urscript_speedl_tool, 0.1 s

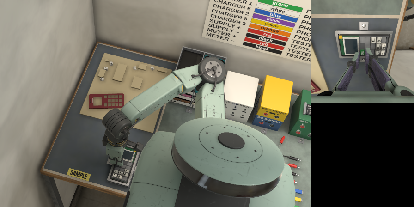R -49 1484 655, 0 100 -2, -27 -2 -96, 13. Base. Camera 1525, 5 86 51, 100 -5 0

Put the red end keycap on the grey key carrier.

speedl(in_tool([0.000, 0.002, -0.060, 0.00, 0.00, 0.00]), a=5)
rq_move(227)
set_base([0.000, 0.000, 0.00])
